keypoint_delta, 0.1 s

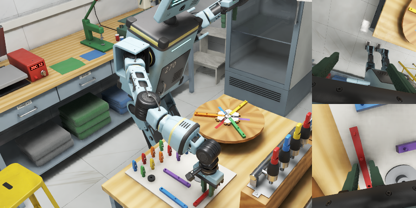R 118 1007 853, -1 100 0, -69 -1 72, 24. L 332 624 1642, 0 100 0, -62 0 -79, 110. Base. Camera 1023, -5 56 83, 100 8 0

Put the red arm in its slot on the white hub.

R500502500500500501500500501 L500500500 B500500500
